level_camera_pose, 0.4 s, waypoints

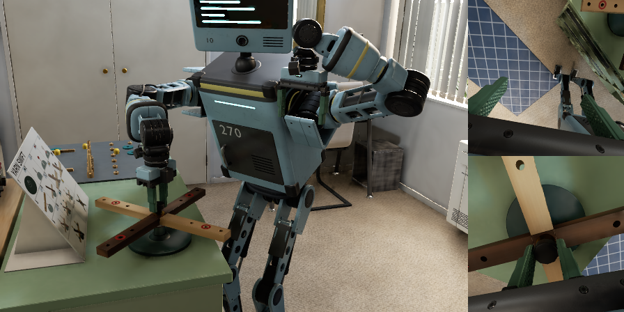R -203 532 1169, 0 100 0, 53 0 85, 32. L 178 275 1170, -1 100 0, -78 -1 62, 110. Base. Camera 643, 0 31 95, 100 -1 0
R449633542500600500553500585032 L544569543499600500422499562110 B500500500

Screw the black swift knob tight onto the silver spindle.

R449633542500600500553500585048
